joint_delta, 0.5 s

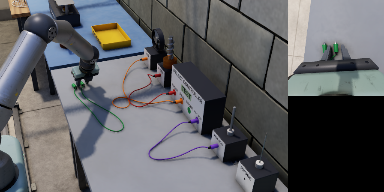R joints -38 46 7 89 38 35 -88, 449 503 18, -10 49 -86, 98 18 -1, 32. Torso joints 471. Base. Camera 184 -965 925, 30 77 -56, 93 -36 1

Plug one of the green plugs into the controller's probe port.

R500500501501500498500468
